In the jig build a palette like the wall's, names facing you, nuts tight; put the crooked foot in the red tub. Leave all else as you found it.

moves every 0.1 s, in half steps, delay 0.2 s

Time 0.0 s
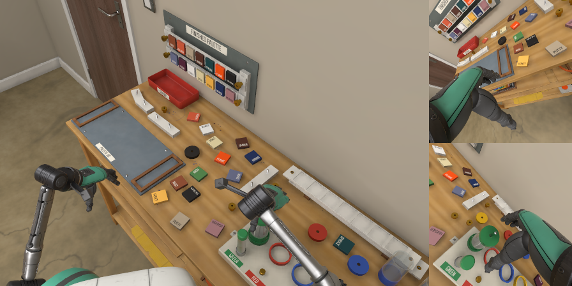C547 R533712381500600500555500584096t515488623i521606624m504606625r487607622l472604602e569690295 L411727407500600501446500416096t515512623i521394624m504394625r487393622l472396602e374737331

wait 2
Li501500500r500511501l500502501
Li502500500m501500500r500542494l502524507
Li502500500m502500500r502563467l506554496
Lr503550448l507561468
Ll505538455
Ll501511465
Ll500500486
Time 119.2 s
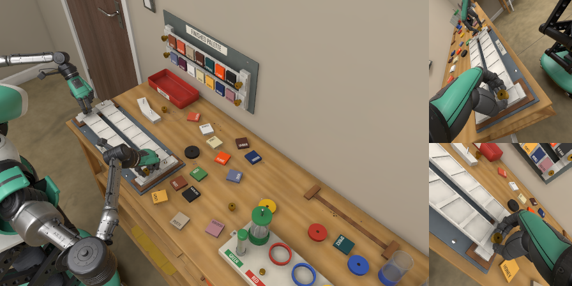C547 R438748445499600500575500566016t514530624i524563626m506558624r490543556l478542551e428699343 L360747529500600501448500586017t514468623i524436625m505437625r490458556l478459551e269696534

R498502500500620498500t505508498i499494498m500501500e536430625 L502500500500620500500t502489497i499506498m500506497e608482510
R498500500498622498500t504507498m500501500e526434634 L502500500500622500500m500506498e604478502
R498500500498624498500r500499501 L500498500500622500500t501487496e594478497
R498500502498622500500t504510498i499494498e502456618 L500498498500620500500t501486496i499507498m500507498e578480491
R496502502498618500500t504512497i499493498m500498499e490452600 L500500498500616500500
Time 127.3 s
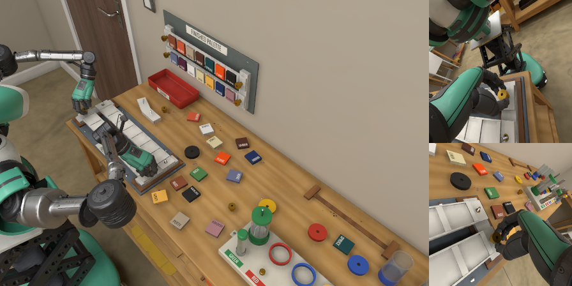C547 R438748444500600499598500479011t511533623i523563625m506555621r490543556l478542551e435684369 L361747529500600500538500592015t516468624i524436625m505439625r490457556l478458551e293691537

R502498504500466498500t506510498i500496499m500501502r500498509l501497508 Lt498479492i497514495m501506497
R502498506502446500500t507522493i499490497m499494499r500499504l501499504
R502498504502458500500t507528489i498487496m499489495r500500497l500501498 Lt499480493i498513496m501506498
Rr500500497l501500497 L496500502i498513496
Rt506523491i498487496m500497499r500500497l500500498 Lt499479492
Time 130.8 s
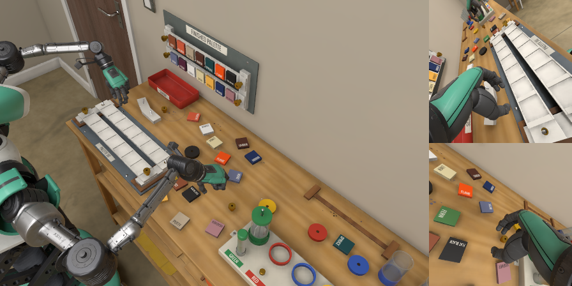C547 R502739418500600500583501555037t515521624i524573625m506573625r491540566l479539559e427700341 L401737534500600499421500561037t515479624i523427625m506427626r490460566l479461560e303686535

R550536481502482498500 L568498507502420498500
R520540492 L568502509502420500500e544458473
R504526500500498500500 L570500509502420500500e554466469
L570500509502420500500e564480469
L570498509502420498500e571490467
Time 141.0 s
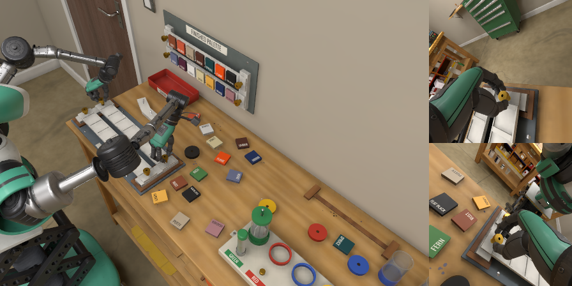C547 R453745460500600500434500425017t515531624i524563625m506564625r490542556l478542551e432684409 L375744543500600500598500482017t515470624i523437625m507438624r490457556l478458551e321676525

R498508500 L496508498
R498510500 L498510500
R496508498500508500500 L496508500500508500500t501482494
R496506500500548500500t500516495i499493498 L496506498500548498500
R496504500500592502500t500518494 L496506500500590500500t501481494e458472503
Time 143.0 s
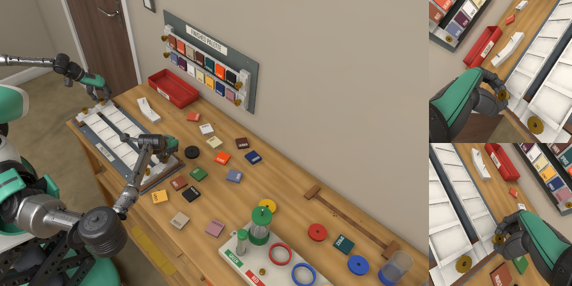C547 R453746460499600500540500592016t513531624i524562624m506563624r490542556l478542551e432691354 L375745543500600500401500487016t515468624i524436625m506437624r490457556l478458551e267693533

R502504502498602500500 L500508502498602500500
R502504502498612500500 L500508502498612502500
R502504500498618500500 L500506500500620500500
R502504500498622498500t504519494i498492498m500491497e512462616 L502506500500622500500e608502512
R502504500496622500500e504466620 L502506498498622500500
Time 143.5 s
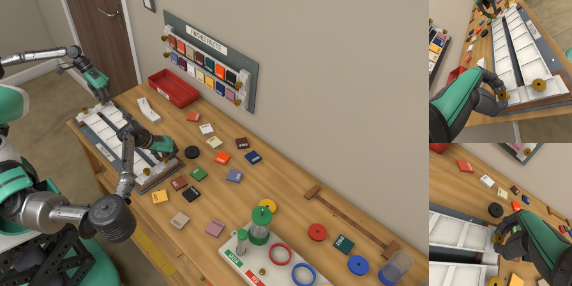C547 R453746460499600501597501524016t514531623i524562625m506563624r490542556l478542551e437690369 L375745543500600501430499571016t515468624i524437625m506437624r490457556l478458551e282699537

R502504498496624500500e496474616 L500506498500624502500
R502506498496624502500e488478610 L500506498500624502500e618494486
R500506498496622502500e476468602 L500506496500624502500
R500504498496620502500t502518494i499493497m500493497e471472590 L500504496500622502500t502481494e590476473
R500504496496618500500e473484576 L500504496502618502500e573448467
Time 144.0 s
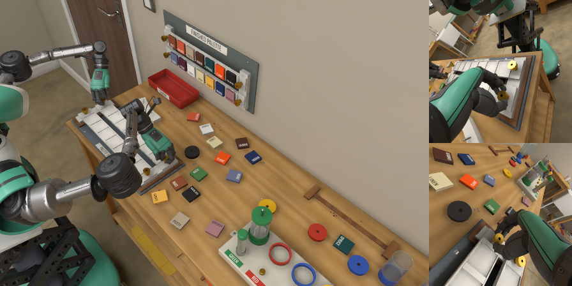C547 R453746460500600501567501426016t515531624i523562625m506563624r490542556l478542551e435682396 L375746543501600500529499596016t514469624i524438625m506438624r490457556l478458551e310697535

R498504498498610500500t502517495i499493498e483500556 L500502498502610502500e555434465
R498502498498572500500t503519494 L498502498500574502500
R498504498500532502500t503520493i498492498m500492497 L498504498500532502500m500506498e514482490
hold
Rt502519493
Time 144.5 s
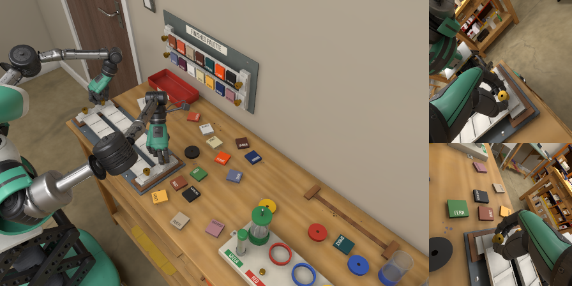C547 R453746460501600500500500400016t515531624i524562625m506563624r490542556l478542551e431680408 L375746543501600500586499551016t515470624i524438625m506439623r490457556l478458551e321687529

Rt502515495i499494498m500494498 Lt501485495i499506498m500504499
R498502498500498502500t500506498i500498499m500498499 L498502500500498500500t500494499i500502500m500502500
R498498498500496500500t500499500i500501500m500501500 L500500500500496500500t500501500i500499500m500499500
Rt500499500 Lt500501500
R498500500500494500500t500499500i500502500m500502500 L500500500500494500500t500501500i500498500m500498500
R498502500500458502500t500499500i500503500m500503500 L500502500500460500500t500502500i500498500m500498500
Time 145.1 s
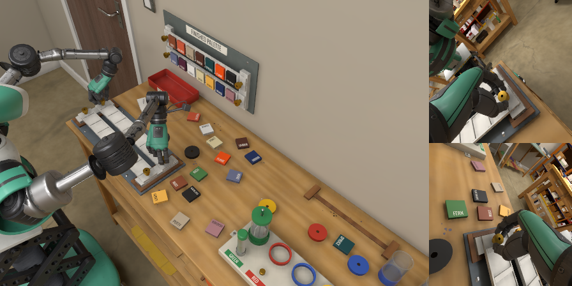C547 R453746460501600500501500400020t515529624i524563625m506564624r490542556l478542551e431680407 L375746543501600500585499553019t515472624i524437625m506438624r490457556l478458551e321687529

R500502500500414502500t500495500i500506500m500505500r500500501l500500501e500478470 L500502500500416500500t500505500i500494500m500494500r500501501l500500501e474510512
R500502500498388500500t500493500i500506500m500505500r500500503l501498503 L498502502500388500500t500506500i500493500m500493501r500502504l501502503
R498500498500382500500m500504501r500499503l500499503e505474434 L500500502500380500500t501504500r500501503l501503504
R498498500500380500500i500503501m500503501r500498506l501498505 L500498502500380498500m500497501r500502506l500501504
R500498498500380500500r500499505l500499503 L500498500500378498500m500498501r500501504l500501503e386520526
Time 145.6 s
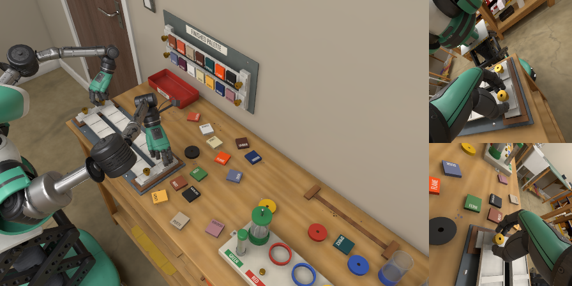C547 R453747460500600500558500418032t515523624i524570625m506569624r490542558l478541553e432675398 L375746543500600501541499591032t514478624i524430625m506431624r490458558l478459553e312689533

R498500498500380500500e516522392 L498498500500378498500r500500504
R498500500502380500500t500500501r500500502l500500502 L498498502498378498500r500500502l500500502
R498500500502380500500r500500502e510562378 L498498502500378498500r500500502
R500498498502380500500 L498498500500380498500r500500502l501500502
R502500498502390500500r500500502l501500501 L498498498500388498500r500500502e412496481
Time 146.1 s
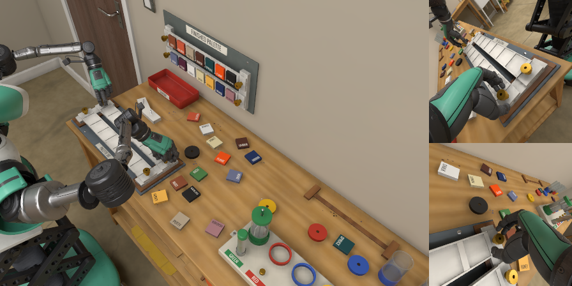C547 R453746460500600500599500511036t515521624i524572626m506571625r490541564l478539557e435681371 L375746544499600500440499580035t515478624i524429625m506428625r490459564l478461557e284692536

R502500498502400500500l501500501 L498496498500398496500
R502500500502408502500 L498498500502406498500l500500501
R502500500500410502500l500500501 L500500498500412500500e470502490
R504500500502414502500 L502500498500414500500e484514498
R504502500502412502500 L500500498500412500500e496520504
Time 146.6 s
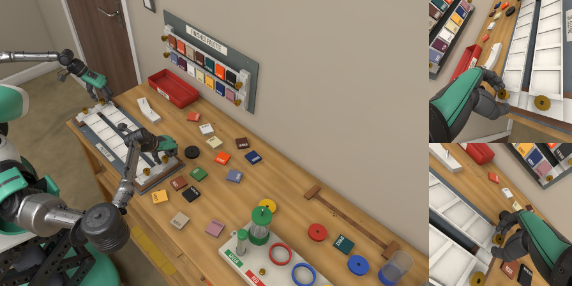C547 R453746460500600500551500586035t515521625i524572626m506572625r490541566l479539559e433692354 L375746544500600500400500500035t515478624i524429625m506428625r490459566l479461559e268691532

R502500500502408502500e506510506 L498500500502406500500e516518510
R500500500500404500500 L498500500502402500500
R502498500500394500500 L500500500500392500500
R502498500500384502500 L502498500500384500500
R500502500500378502500 L502500498500378502500
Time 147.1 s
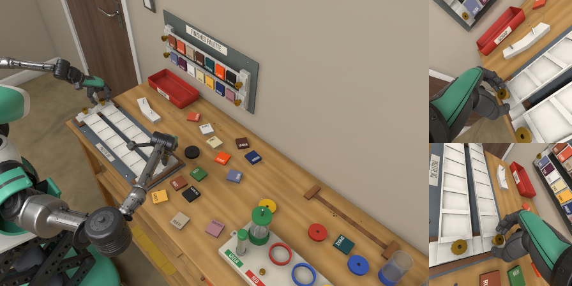C547 R453746460501600500473501596035t515521625i524572626m506572625r490541566l478539560e436695361 L374746543501600500432500427035t515478624i524429625m506428625r490459566l479461560e274692534

R500502500500378500500e518502614 L500500498500378504500e624454498
R500502500500378500500 L500498498500378504500
R500498500500378500500e498496620 L498496498502378502500e614474484
R498504500498378500500 L498502496500378502500e608474474
R500500500498378498500t500504500i500496500m500498500 L500500498500378502500t500497500i500502500m500503500e597468466
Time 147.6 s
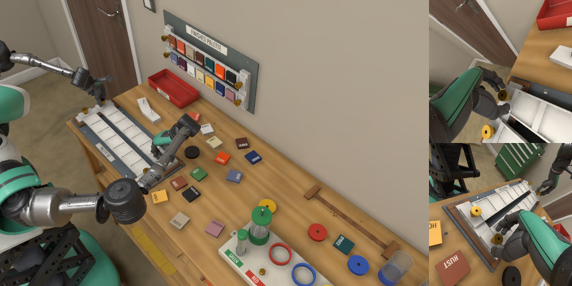C547 R453746460500600501403500523035t515521625i524572626m506572625r490541566l478539560e439696388 L375746543502600500530499405035t515478624i524429625m506428625r490459566l479461560e302684534

R500502498498380498500t500506500i500494500m500492500e475470586 L502496498500380502500t500492500i500507500m500505500e583474465
R500500498498388498500t500506500i500494500m500495500e469444569 L502496498500388502500t500493500i500509500m500505500e568484469
R500496498498426498500t500506500i500493500m500495500 L500496498500424500500i500504500m500505500
R500498498496468498500t500503499i500497499m500499500e486478516 Lt500501500i500503500m500505500
R502500498t501513496i499494498m500494498r500500498l501500499 L498498500498494500500t501492498i499502499m500503498r500500499l500500499
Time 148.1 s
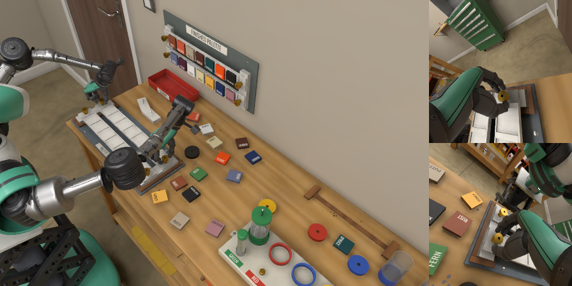C547 R453747460499600501429500429024t515527625i524566626m506566625r490541566l478539560e434689407 L375746543500600501597500476023t514473625i524436625m506433625r490459566l479461560e320679527

R502498500500504498500t502521493i499491497m500491496r500500497l501500497 L500498500498506500500t502481495i499507498m500506497r500500497l500500497e502492496
R500498498500542498500t503523492i498489496m500490496 L498500502500544500500t503475492i498509497m500508496l501500497
R498498498500588498500t503522492i498488496r500500497l501500497e515508462 L496498502500588500500t504473490i498511496m500509496r500500497
R498498498500616500500i498487496m500490496r500500497 L494498502500614500500i498512496r500500497l501499498
R498498498500622500500t504521493i498488497m500491497l500500498 L494500502500622500500t504476491m500506497l501500498
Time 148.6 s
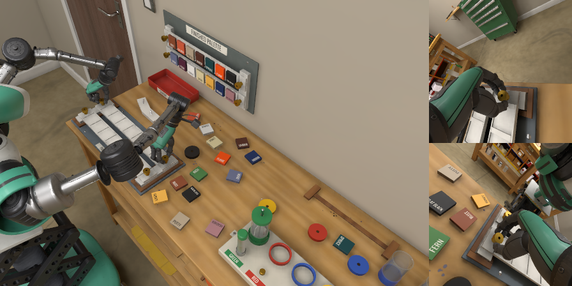C547 R453747460500600500421500438017t514531624i524563625m506562624r490541564l479539557e435689405 L375746543501600500593500464017t514470624i523438625m506440623r490459563l479461557e317676527

R498498498500622500500t505520493i498489497m500492497r500500497l500500498e520516390 L496500504500624500500t504477492i499511497m500505498r500500497l500500498
R498496500500622500500t506519494i498491497m499493497l500500498 L496500502500624500500t503479492i499510496m500504498r500500497l500500498e394518526
R498498500500624502500t506516495i499492498m499494498r500501497l500501498 L496500502502624500500t503480493i499509497m500503499l500500498
R498498500500624502500t506514496i499493498m500495498r500501497l500501498 L498502504500624500500t502483494i498509497r500499497l500499498
R498498500502624500500t505513497m500496499 L498500502500624500500m500503499l500499498
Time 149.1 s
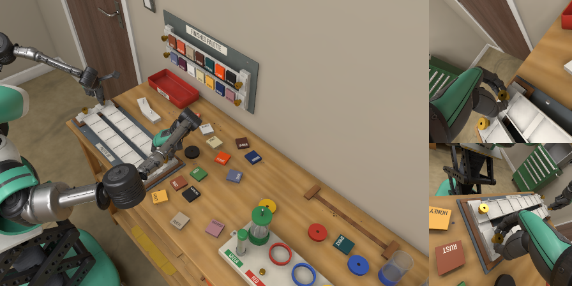C547 R453747460501600499408501538016t513531624i524563625m506562624r490540560l479540554e439691379 L375746543500600499514499401016t515469624i524437625m506440623r490460559l479460554e294678532

R496498500502620498500t505512497i498494498m500497499r500501498l500501499e472492396 L498500502500622498500t501484495
R496498500502610500500t504512497l500501499 L498500502500610498500t501483495r499499499l500499499
R496498500502598500500t504511497r500501499 L498500502500598498500t501482494i499511496m499504498
R496498500502590500500i499495498m500498499r500501499 L500500502500592498500i499512496m499505498r499499499
R496498502500586500500e492502478 L500500500500590498500r500499499
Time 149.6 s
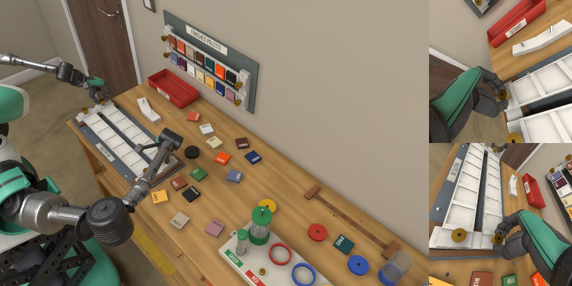C547 R453747460500600499485501599017t514530624i523563625m506562624r490542556l478541551e433690357 L375746543499600500424499435016t516469624i523436625m506439623r490458556l478459551e270690533

R496498502500586500500i499494498m500497499e502520492 L500500500500588498500t501480494i498514496m500507498
R496500502500590500500t505514496i499493498m500495498e510526506 L500500500500590498500e510526510
R498500502500596498500t505515496i499492498 L500500500500596498500
R498500504500600498500m500494498e521504548 L500502500498600498500t502482494i498512496m500506497e546534517
R498498504500608498500t505516495 L500502500498608500500t502485495i498510497m500505498
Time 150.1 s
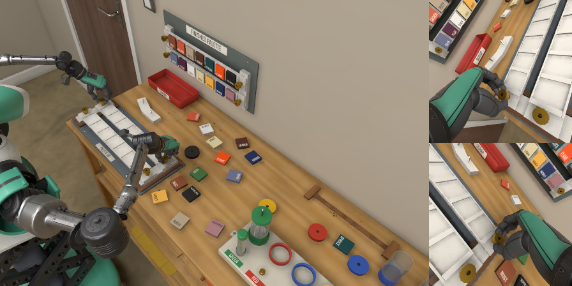C547 R453747460499600499558501581017t514530624i523563625m506562624r490543556l478541551e434692356 L375746544499600501400499508015t514468624i524436625m505439624r490457556l478459551e270696534

R498500504500616498500m500495498 L500502498500616500500t502488496i498509498m500504498
R498500504500622498500t505515496e514460614 L500502498500622500500t502489496e604498512
R500500502498622498500e504460622 L500502498500622500500t502489497i498510497
R500498502498622498500 L500500498500622500500m501504499
R500500502498622500500t505514496i499493498m500497499e488476612 L498502498500622500500t503486496e612492486
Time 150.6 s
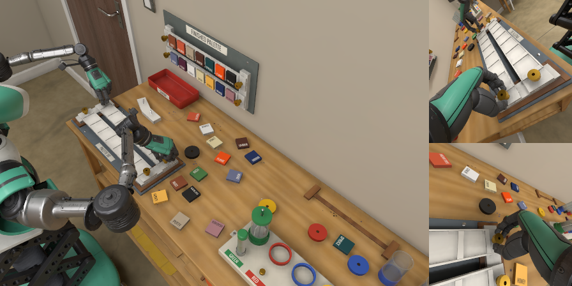C547 R453747460499600501600501496017t514530624i524563625m506561624r490543556l478541551e437686379 L376746543500600500452500588016t513469624i524437625m505439624r490457556l478459551e293699538

R500502502498624500500e476462604 L498502498502622502500
R500500502498622498500t504513496e470464594 L498500498502622502500e590478473
R500500502498618498500e471478580 L498500500502618502500e571454467
R502500500498614500500e481500562 L496500500502612502500e553434465
R502498500500582500500t504513496m500496498 L496498502502580502500
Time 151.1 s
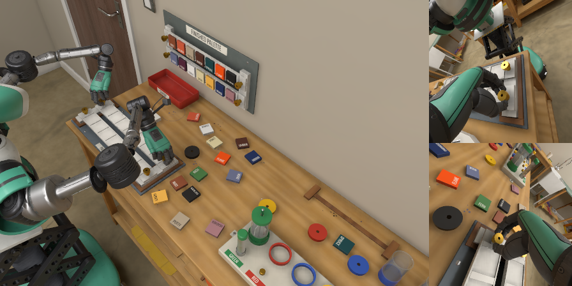C547 R453747460500600500545500411017t515530624i524563625m506561624r490543556l478541551e432680403 L376747543501600500554500584016t514470624i523438625m506440624r490457556l478459551e318694532

R500500500500538500500t504515496m500495498 Lt503487497i499507498m500502499
Ri498492498 L496500502500508500500t503485496i499508498m500503499
Rt505516495
Rt505515496 L498500502t503485496
Rt504512497i499493498m500497499 Lt503487497i499507498m500502499e500494498
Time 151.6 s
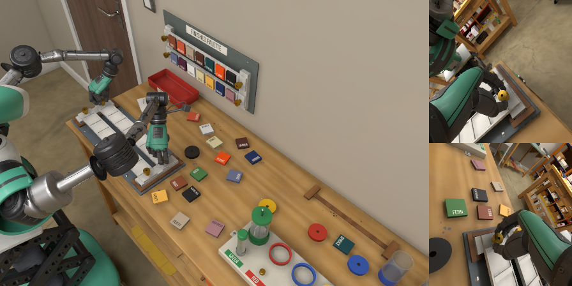C547 R453747460500600500500500400017t515530624i524563625m506561624r490543556l478541551e431681408 L376747542500600500586500551017t514471624i523438625m506440624r490457556l478459551e322688529

Rt502505499i500497499m500499500 Lt501494499i500503499m500501500
R498498498500498500500t499500500i500501500m500501500 L498500500500496500500t500501500i499500500m500499500
R498498498500496500500t500499500 L500500500t500501500i500499500
R498498500500496500500t500499500i500502500m500502500 L500500500500496498500t500501500i500498500m500498500
R500500500500468500500t500499500i500502500m500503500 L500500500502466498500t500502500i500498500m500498500
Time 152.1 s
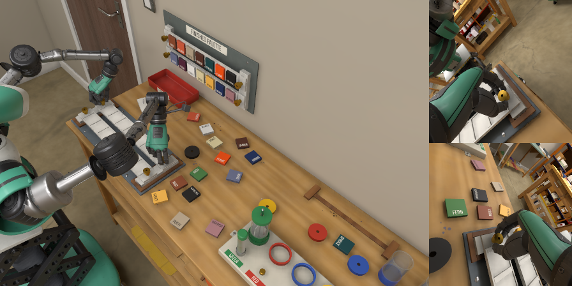C547 R453747460500600500501500400020t515528625i524564626m506562624r490543556l478541551e431681407 L375746542500600499586500552019t513472625i523437625m506439624r490457556l478459551e322687529

R502500500500424500500t500497500i500504500m500504500 L500498502502422500500t500504500i500496500m500496500e476508512
R500498500500392500500t500494500i500506500m500507501r500500503l500500503e501470454 L498498504500390500500t501506500i500493500m500492501r500500503l500500503
R500498500500382500500m500506501r500499504l500499503 L498496504500380500500t501504500m500492501r500501504l500501503
R498498498500380498500r500498507l501498506e505474422 L498498502500378498500t501502500r500502507l501502506
R500498498502380500500m500502500r500499504 L500498500500378498500r500501504l500501503e390520528
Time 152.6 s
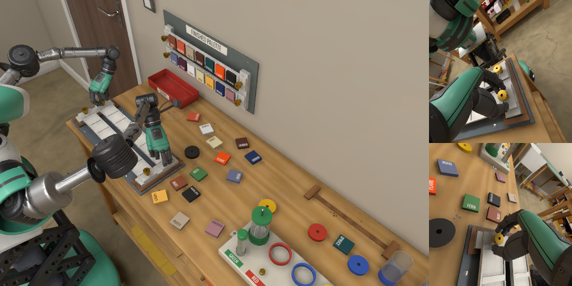C547 R453747460499600500554500416030t515524625i524570626m506568625r490542557l478541553e432676399 L376747543500600501545500589031t514477625i524431625m506432625r490458557l478459552e314689533

R498498500502380500500r499501503l500500503e514516396 L500498500500378498500m500499500r500499503l500500503
R498500500500380500500r500500502l500500502 L498498502500378498500r500500502l500500502
R500502500500380500500r500500502 L498498502500378498500r500500502
R500498500502380500500e502564382 L498496500500378498500e388498484
R500498498502388500500r500499501l501500501 L498496500500386496500r500501502l501500501
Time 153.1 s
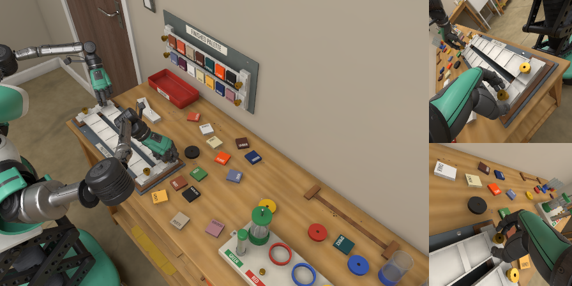C547 R453747460500600499600500507035t515522624i524572626m506571625r490541564l478540558e435680372 L376747544499600501443499582035t514478625i524428625m506428625r490459564l478460558e285692536

R502498496502398500500r500499501 L498496498500396496500
R502500498502406502500r500499501 L498498498500404498500e450490483
R502500500502410502500 L500500498500410498500l500501501e464492487
R502500500502414502500 L500498498500414498500e478508494
R502502500500414502500 L500502498500412500500e496528506
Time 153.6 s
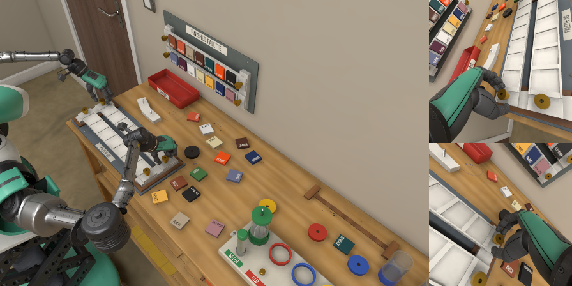C547 R452746460500600499553500585035t515522624i524572626m506571625r490540566l479539559e433692354 L375746544500600500400500503035t514478625i524428625m506428625r490460566l479460559e268690532

R504498500500410502500 L500500500500408500500e514528512
R502498500502404500500 L500498502500402500500
R500502500502394500500 L498500500500394502500
R502500500502386500500 L500498498502386502500
R502500500500380502500 L500500498502380502500e606462510
